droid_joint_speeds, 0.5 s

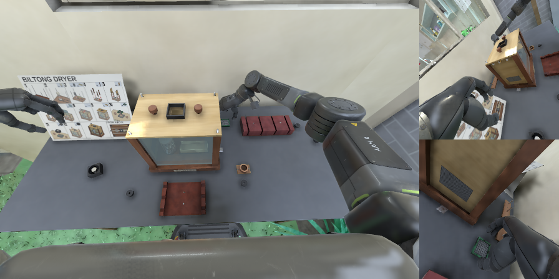R joints 76 21 -89 47 119 -62 -77, 580 -99 51, 0 -1 -100, 0 100 -1, 60, tips 15 9 124, 24 84 125, 6 84 125, -10 40 66, -21 39 59. L joints 64 98 -59 96 136 -66 -64, 379 449 278, 12 -17 -98, -56 80 -20, 40, tips 15 -19 124, 24 -74 126, 6 -74 125, -10 -40 66, -22 -39 60. Torso joints 279. Base. Head -2 54. Camera 90 0 616, 55 -2 -84, -3 -100 0

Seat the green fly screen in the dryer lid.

[-0.11, -0.10, 0.06, -0.23, 0.01, -0.03, -0.19, 0.38, 0.000, 0.000, 0.000, 0.000, 0.000, 0.000, 0.000, 0.000, 0.000, 0.000, 0.000, 0.000, 0.000, 0.000, 0.000, 0.00, 0.00, 0.00, 0.00, 0.00, 0.00, 0.00, 0.59, 0.000, 0.000, 0.000, 0.000, 0.000, 0.000, 0.000, 0.000, 0.000, 0.000, 0.000, 0.000, 0.000, 0.000, 0.000, 0.000, 0.000, 0.000, 0.000, 0.00, 0.00]
